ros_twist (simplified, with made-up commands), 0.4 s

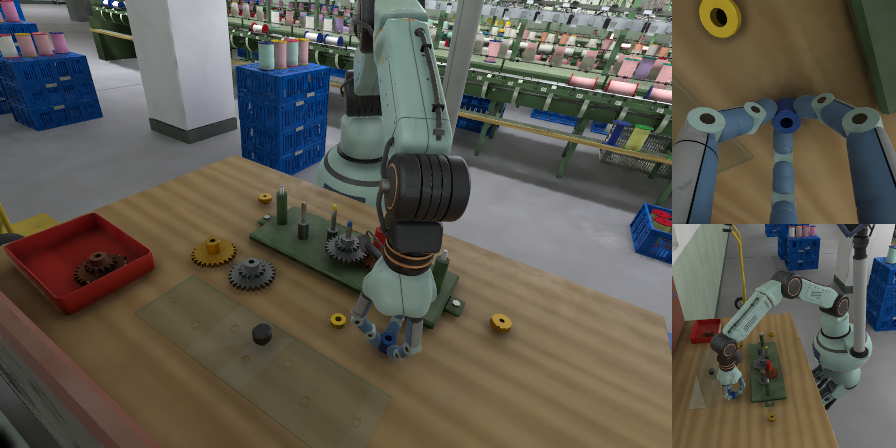R 499 355 24, 0 0 -100, -51 86 0, 18, tips 0 -15 146, 16 9 146, -16 8 146. Base. Camera 841 449 446, -72 -42 -55, -54 84 8

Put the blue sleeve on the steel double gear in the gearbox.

twist: {linear: {x: -0.065, y: -0.078, z: 0.108}, angular: {x: 0.00, y: 0.00, z: 0.00}}
gripper: {position: 0.003}
thumb: {thumb_x: 0.000, thumb_y: 0.000, thumb_z: 0.000}
index: {index_x: 0.000, index_y: 0.000, index_z: 0.000}
middle: {middle_x: 0.000, middle_y: 0.000, middle_z: 0.000}
cmd_vel: {linear: {x: 0.000, y: 0.000}, angular: {z: 0.000}}
